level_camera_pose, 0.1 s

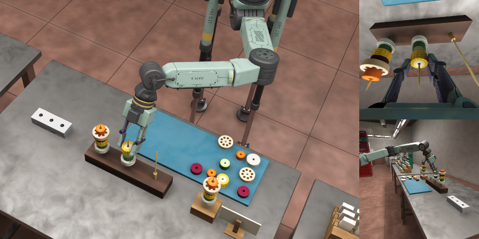R -60 1298 874, -26 86 -43, 85 -1 -52, 40. Base. Camera 1457, 6 80 60, 100 -8 0
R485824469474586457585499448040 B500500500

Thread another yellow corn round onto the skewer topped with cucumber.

R485828469474586457585500448036
